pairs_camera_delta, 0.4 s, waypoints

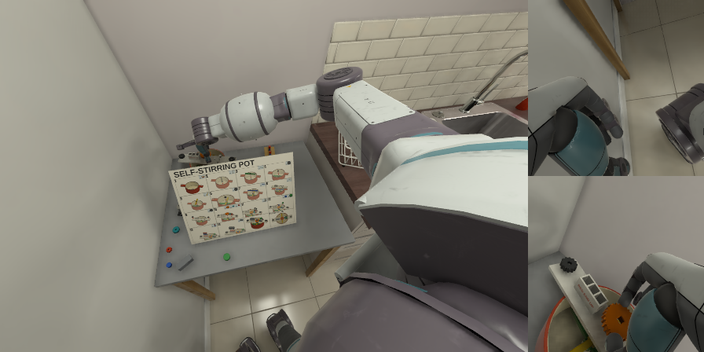R -277 -100 876, -1 60 80, -42 -73 54, 25, tips 24 27 133, 25 89 135, 9 56 78. L -200 748 643, 27 84 47, 53 28 -80, 30, tips 21 -33 153, 30 -83 154, 6 -83 155. Base. Head -36 51. Camera 1532, 0 -63 -78

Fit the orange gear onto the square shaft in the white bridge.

R: position x=+0 y=+8 z=+8 rotation rx=+0.6 ry=+0.7 rz=+0.8 grip=-15 thumb thumb_x=+0 thumb_y=+7 thumb_z=-2 index index_x=+1 index_y=-8 index_z=-3 middle middle_x=+0 middle_y=+0 middle_z=+0 | L: position x=+0 y=+0 z=+0 grip=+1 thumb thumb_x=+0 thumb_y=+0 thumb_z=+0 index index_x=+0 index_y=-1 index_z=+0 middle middle_x=+0 middle_y=+0 middle_z=+0 | base forward=+0 left=+0 turn_left=+0.0
